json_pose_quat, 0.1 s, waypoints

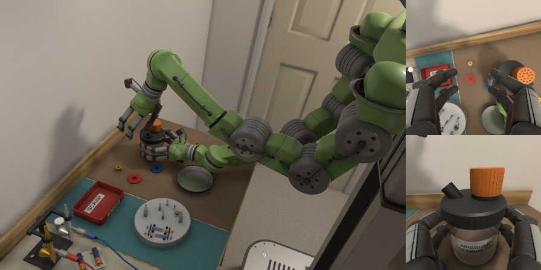R 680 45 54, 99 -4 -13, -4 -100 0, 73, tips 18 -44 146, 18 45 147, -18 46 146, -18 -45 146. L 685 148 186, 33 4 -94, -19 -98 -11, 59, tips 18 38 147, 18 -37 146, -18 -37 146, -18 37 146. Base. Camera 264 901 828, 20 -77 -60, -93 -34 12
{"right": {"position": [0.680, 0.045, 0.054], "rotation": [0.012, 0.751, -0.014, 0.660], "gripper": 0.073, "thumb": [0.018, -0.044, 0.146], "index": [0.018, 0.045, 0.147], "middle": [-0.018, 0.046, 0.146], "ring": [-0.018, -0.045, 0.146]}, "left": {"position": [0.685, 0.148, 0.186], "rotation": [0.036, -0.980, 0.105, -0.166], "gripper": 0.059, "thumb": [0.018, 0.038, 0.147], "index": [0.018, -0.037, 0.146], "middle": [-0.018, -0.037, 0.146], "ring": [-0.018, 0.037, 0.146]}, "base": [0.000, 0.000, 0.000]}

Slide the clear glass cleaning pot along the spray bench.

{"right": {"position": [0.678, 0.045, 0.051], "rotation": [0.013, 0.748, -0.014, 0.664], "gripper": 0.058, "thumb": [0.018, -0.013, 0.140], "index": [0.018, -0.001, 0.134], "middle": [-0.018, 0.000, 0.135], "ring": [-0.018, 0.001, 0.133]}, "left": {"position": [0.679, 0.095, 0.190], "rotation": [0.024, -0.977, 0.193, -0.087], "gripper": 0.060, "thumb": [0.018, 0.038, 0.146], "index": [0.018, -0.038, 0.146], "middle": [-0.018, -0.038, 0.146], "ring": [-0.018, 0.038, 0.146]}}
